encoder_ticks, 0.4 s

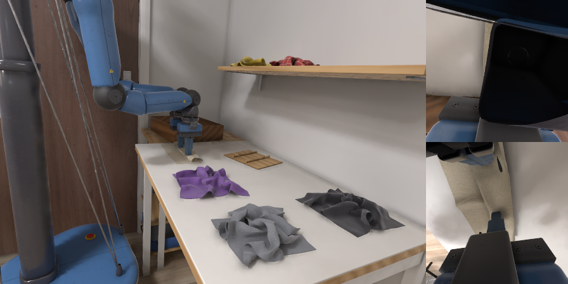R joints -8 1 94 0 -95 -73, 436 -163 22, 0 0 -100, 99 -15 0, 0. L joints -36 17 73 0 -90 -63, 453 -53 22, 1 0 -100, -99 14 -1, 0. Torso joints 704. Base. Camera -46 -1047 336, 55 80 -25, 83 -54 8
1953,2054,3120,2048,971,1214,0,1641,2240,2882,2048,1027,1337,0,704,0,0,2048

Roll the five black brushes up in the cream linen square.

1952,2050,3123,2048,972,1210,0,1641,2236,2882,2050,1029,1337,1,703,0,0,2048
